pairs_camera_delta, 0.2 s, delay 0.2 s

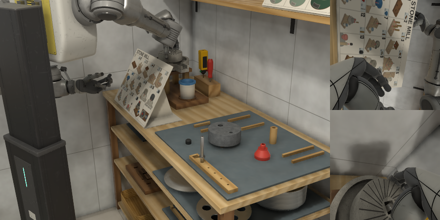R 21 -297 2067, 5 93 37, 29 -37 88, 104, tips 8 -16 130, 26 123 128, 7 124 130, -12 121 127. L -265 -149 1704, 76 -33 -56, -64 -26 -72, 29, tips 15 -28 134, 26 -73 135, 6 -74 135, -11 -44 71. Base. Camera 1520, -3 -93 -37

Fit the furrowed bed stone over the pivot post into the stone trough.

R: position x=+0 y=+6 z=+2 rotation rx=+0.2 ry=+0.6 rz=-0.2 thumb thumb_x=-1 thumb_y=+42 thumb_z=+3 index index_x=-3 index_y=-27 index_z=+7 middle middle_x=-1 middle_y=-19 middle_z=+2 ring ring_x=+3 ring_y=-11 ring_z=+3 | L: position x=+0 y=+0 z=-1 rotation rx=+0.1 ry=+0.0 rz=+0.0 grip=+1 thumb thumb_x=+0 thumb_y=+0 thumb_z=-1 index index_x=+0 index_y=+0 index_z=+0 middle middle_x=+0 middle_y=+0 middle_z=+0 ring ring_x=+0 ring_y=+0 ring_z=+0 | base forward=+0 left=+0 turn_left=+0.0
